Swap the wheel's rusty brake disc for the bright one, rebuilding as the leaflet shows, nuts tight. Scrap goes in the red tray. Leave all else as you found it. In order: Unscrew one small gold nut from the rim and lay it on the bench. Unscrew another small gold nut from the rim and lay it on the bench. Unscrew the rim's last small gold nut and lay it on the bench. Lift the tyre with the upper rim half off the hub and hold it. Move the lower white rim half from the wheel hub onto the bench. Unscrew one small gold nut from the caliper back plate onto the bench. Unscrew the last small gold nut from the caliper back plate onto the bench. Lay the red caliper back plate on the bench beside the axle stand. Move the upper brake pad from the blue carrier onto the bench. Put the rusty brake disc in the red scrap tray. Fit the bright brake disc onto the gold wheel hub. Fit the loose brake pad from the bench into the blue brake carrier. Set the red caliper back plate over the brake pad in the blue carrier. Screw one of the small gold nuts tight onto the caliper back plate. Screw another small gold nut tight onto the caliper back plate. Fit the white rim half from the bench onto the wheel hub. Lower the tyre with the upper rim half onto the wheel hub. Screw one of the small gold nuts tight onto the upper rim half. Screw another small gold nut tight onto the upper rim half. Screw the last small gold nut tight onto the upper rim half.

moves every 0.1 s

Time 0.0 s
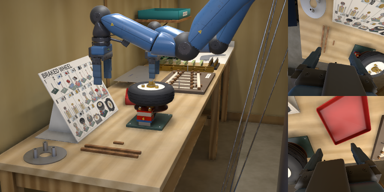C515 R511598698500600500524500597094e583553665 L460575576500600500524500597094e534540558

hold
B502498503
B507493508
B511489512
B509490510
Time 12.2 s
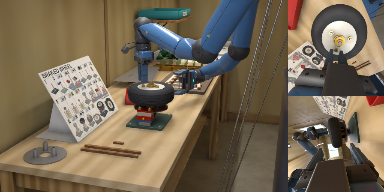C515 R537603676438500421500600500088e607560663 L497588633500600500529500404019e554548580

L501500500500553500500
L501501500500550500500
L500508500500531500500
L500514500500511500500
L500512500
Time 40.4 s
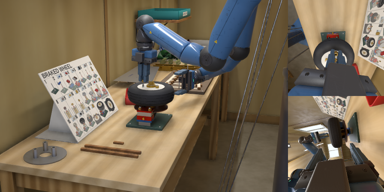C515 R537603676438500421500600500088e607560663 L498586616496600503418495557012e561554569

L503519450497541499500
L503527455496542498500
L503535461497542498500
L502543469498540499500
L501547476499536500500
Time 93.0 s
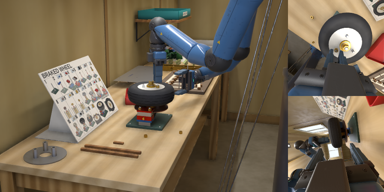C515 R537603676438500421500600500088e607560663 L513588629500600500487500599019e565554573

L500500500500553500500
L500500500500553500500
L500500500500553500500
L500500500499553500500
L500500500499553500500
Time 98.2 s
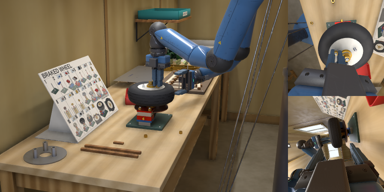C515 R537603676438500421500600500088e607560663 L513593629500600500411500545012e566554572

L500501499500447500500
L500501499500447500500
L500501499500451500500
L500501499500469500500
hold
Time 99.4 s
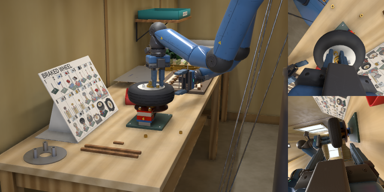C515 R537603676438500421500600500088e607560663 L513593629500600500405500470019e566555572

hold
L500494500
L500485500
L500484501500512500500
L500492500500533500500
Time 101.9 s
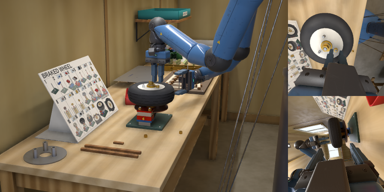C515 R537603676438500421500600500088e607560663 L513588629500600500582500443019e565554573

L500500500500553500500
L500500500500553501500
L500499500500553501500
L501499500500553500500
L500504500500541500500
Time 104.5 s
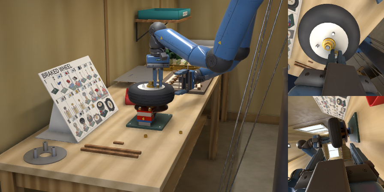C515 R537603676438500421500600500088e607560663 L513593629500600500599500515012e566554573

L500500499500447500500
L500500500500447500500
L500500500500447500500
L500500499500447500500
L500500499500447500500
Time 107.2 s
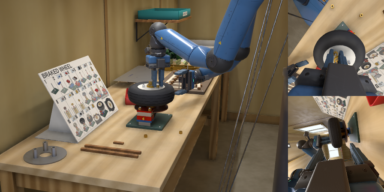C515 R537603675438500421500600500088e607560663 L513593629500600500405500470019e566555572

L500483501500504500500
L500487500500522500500
L500495500499542500500
L500499500499551500500
L500500500500553500500
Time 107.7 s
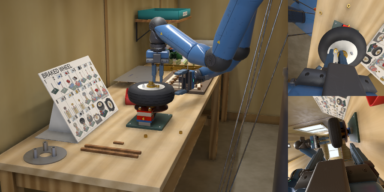C515 R537603676438500421500600500088e607560663 L513588629500600500403500522019e565554574

L500500499500553500500
L501500499500553500500
L501500500500553500500
L500500500500553500500
L500500500500553500500
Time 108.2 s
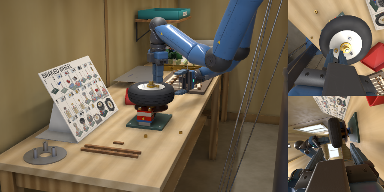C515 R537603676438500421500600500088e607560663 L513588629500600500467499594019e566554573

L500500500499553500500
L500500500499553500500
L500499500500553500500
L500499500500553500500
L500500500500553500500
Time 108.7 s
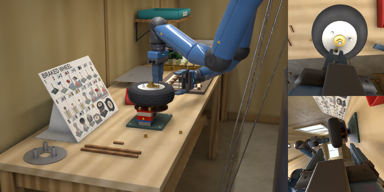C515 R537603676438500421500600500088e607560663 L513588629500600500562500579019e565554573

L500500500500554500500
L500500500500553500500
L501500500500553500500
L500500500500553500500
L500500500500553500500
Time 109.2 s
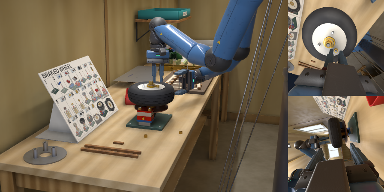C515 R537603676438500421500600500088e607560663 L513589629500600500599500490019e565554573

L500499500500553500500
L500499500500553500500
L500500500500553501500
L501500499500553501500
L501500499500554500500
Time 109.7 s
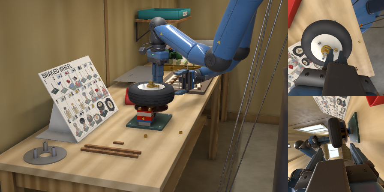C515 R537603676438500421500600500088e607560663 L513588629500600500544500410019e565554573

L500500500500553500500
L500501500500549500500
L500508500500531500500
L500515500500511500500
L500512500
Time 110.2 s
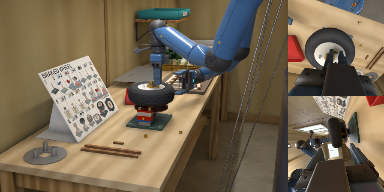C515 R537603676438500421500600500088e607560663 L513592629500600500478500402019e566554573

L500505500
L500501500
hold
L500500500500500500481
hold
hold
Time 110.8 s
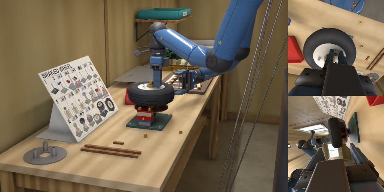C515 R537603676438500421500600500088e607560663 L513593629500600500478500402019e566554572

hold
hold
hold
L500500500500496500500
L500500500500478500500
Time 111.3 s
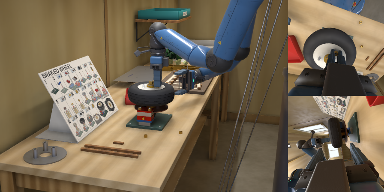C515 R537603676438500421500600500088e607560663 L513593629500600500480500402012e566554573

L500500500500458500500
L500500499500449500500
L500500499500447500500
L500500500500447500500
L500500500500447500500
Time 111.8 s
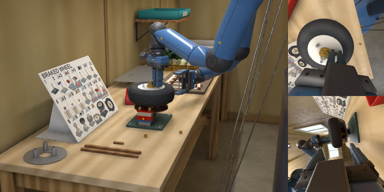C515 R537603676438500421500600500088e607560663 L513593629500600500565500424012e566554572

L500500499500447500500
L500500499500447500500
L500500499500446500500
L500500499500446500500
L500500499500447500500
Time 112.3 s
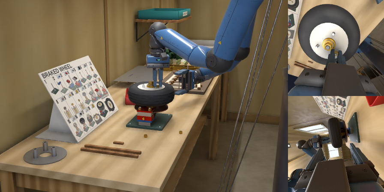C515 R537603676438500421500600500088e607560663 L513593629500600500599500515012e566555572

L500500499500447500500
L500500500500447500500
L500500500500447500500
L500500499500447500500
L500500499500447500500
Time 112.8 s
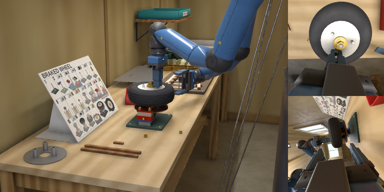C515 R537603676438500421500600500088e607560663 L513593629500600500540500591012e566554572

L500500499500447500500
L500500500500447500500
L500500500500447500500
L500500499500447500500
L500500499500447500500
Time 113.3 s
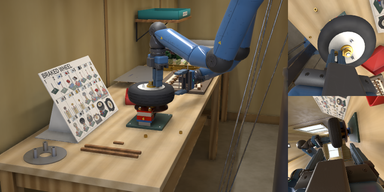C515 R537603676438500421500600500088e607560663 L513593629500600500444500583012e566554572

L500500500500446500500
L500500500500446500500
L500500500500447500500
L500500500500447500500
L500501500500451500500
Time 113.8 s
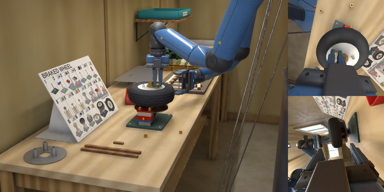C515 R537603675438500421500600500088e607560663 L513593629500600500400500497012e566554573

L500501500500469500500
hold
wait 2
L500501500500500500510
L500501500500500500506
hold
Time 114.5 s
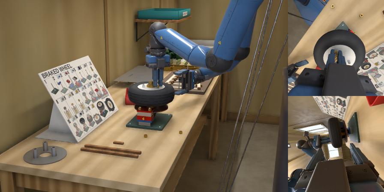C515 R537603675438500421500600500088e607560663 L513593629500600500405500469012e566554573

hold
hold
hold
L500494500
L500485500
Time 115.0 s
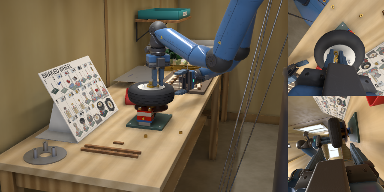C515 R537603676438500421500600500088e607560663 L513592629500600500405500470018e566554573

L500484500500512500500
L500492500500534500500
L500498500500548500500
L500500499500552500500
L500500499500553500500
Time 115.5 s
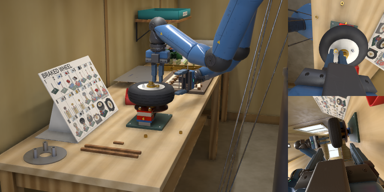C515 R537603676438500421500600500088e607560663 L513588629500600500409500541018e565554573

L500500500500554500500
L501500500500554500500
L501500500500553500500
L500500500500553500500
L500499500500553500500
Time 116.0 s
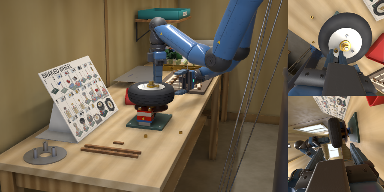C515 R537603676438500421500600500088e607560663 L513588629500600500487500599018e565554573

L500499500500553500500
L500500500499553500500
L500500500499553500500
L500500500500553500500
L500500500500553500500
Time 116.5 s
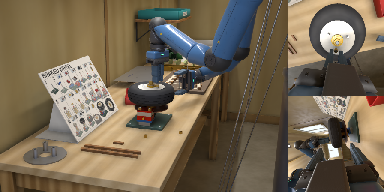C515 R537603676438500421500600500088e607560663 L513588629500600500577500564018e565554574

L500500499500553500500
L500499500500553500500
L501499500500553500500
L501500500500553500500
L500500500500553500500
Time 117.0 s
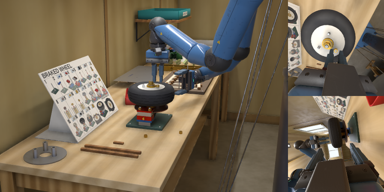C515 R537603676438500421500600500088e607560663 L513588629500600500595500470018e565554573

L500500500500553500500
L500500500500553500500
L500500499500553500500
L500499500500553500500
L500500500500553500500
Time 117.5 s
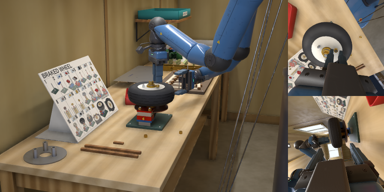C515 R537603676438500421500600500088e607560663 L513588629500600500526500403018e565554574

L500500500500553500500
L500504500500541500500
L500512500500520500500
L501514499
L500509499
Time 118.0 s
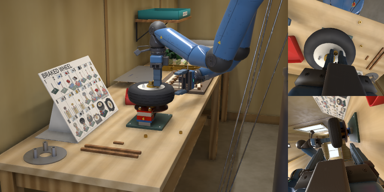C515 R537603676438500421500600500088e607560663 L513593629500600499478500402018e566554573

L500503500
hold
hold
L500500500500500500482
hold
hold
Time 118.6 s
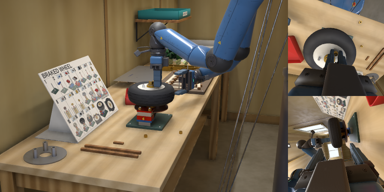C515 R537603676438500421500600500088e607560663 L513593629500600500478500402012e566554573

hold
L500500500500496500500
L500500500500478500500
L500500500500458500500
L500500500500448500500
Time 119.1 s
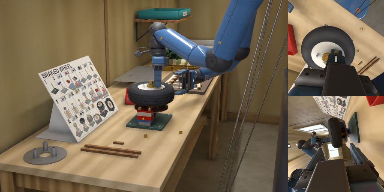C515 R537603676438500421500600500088e607560663 L513593629500600500511500401012e566554573

L500500500500446500500
L500500499500446501500
L500500499500446501500
L500500499500446500500
L500500499500446500500
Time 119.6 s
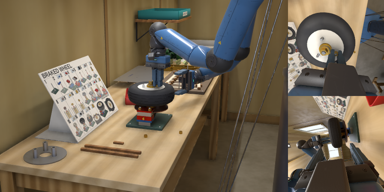C515 R537603676438500421500600500088e607560663 L513593629500600500591500458012e566554572

L500500499500446500500
L500500499500446500500
L500500499500446500500
L500500499500447500500
L500500499500447500500
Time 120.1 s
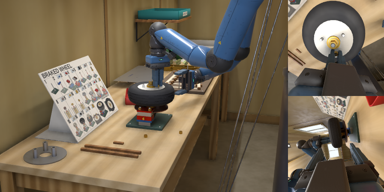C515 R537603676438500421500600500088e607560663 L513593629500600500584500555012e566555572

L500500499500446500500
L500500499500446500500
L500500500500446500500
L500500500500446500500
L500500500500446500500
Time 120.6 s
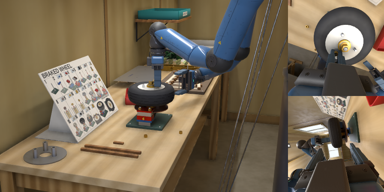C515 R537603676438500421500600500088e607560663 L513593629500600500497500600012e566554572

L500500500500446500500
L500500500500446500500
L500500500500446500500
L500500500500446500500
L500500500500446500500
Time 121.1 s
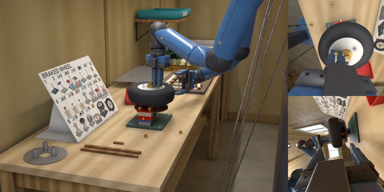C515 R537603675438500421500600500088e607560663 L513593629500600500413500549012e566554573

L500500500500450500500
L500498500500469500500
L500495500500489500500
L500495500
hold
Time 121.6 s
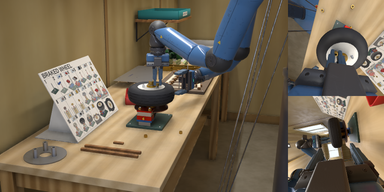C515 R537603676438500421500600500088e607560663 L513592629500600500400500503012e566554573

hold
hold
R494500491 L500491499502503502500
R487500481500499500500 L500483496504508504500
R482499474 L502484487504517505500
R480499471 L505489476503525506500
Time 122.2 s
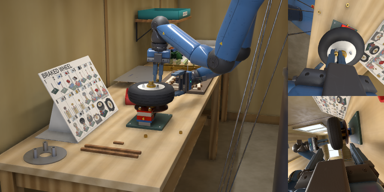C515 R532603669439500421500600500088e607560660 L513587627495600505402495517012e568556570

R480499472 L508495464501533506500
R482500474 L510503456498539505500
R484500477 L511512454495543502500
R485500479 L511520456493545499500
R485500481 L511529462492546496500
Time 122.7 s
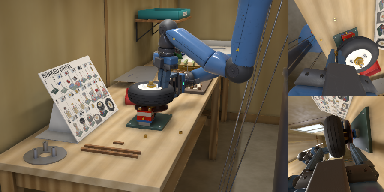C515 R522603655439500421500600500088e609561657 L518590604494600506439492579012e581560555

R485500482 L509536467493546495500
R488500485 L507543473495544497500
R491500488 L505547480498542499500
R496499493 L504548486500538500500
R499499498500499500460 L503545491500533501500
